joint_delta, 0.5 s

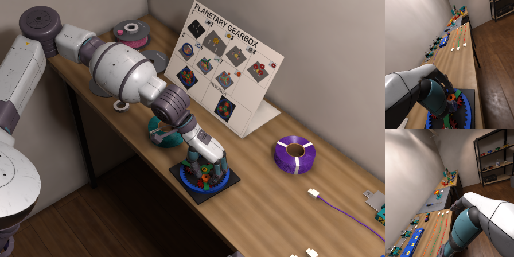R joints 20 104 34 138 -127 90 -27, 647 -412 273, 77 14 -62, 16 -99 -2, 119, tips 21 -14 152, 30 130 154, 6 130 155. L joints 149 57 -115 119 87 -44 19, 693 142 54, 0 0 -100, -71 71 0, 18, tips 26 -38 153, 34 -80 155, 8 -72 153. Torso joints 292. Base. Camera 318 -625 1143, 27 63 -72, 92 -39 0

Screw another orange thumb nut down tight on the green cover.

Rt500500500m500500500 L502500501502495497511515t496506500i500496500m501487501 B500500500
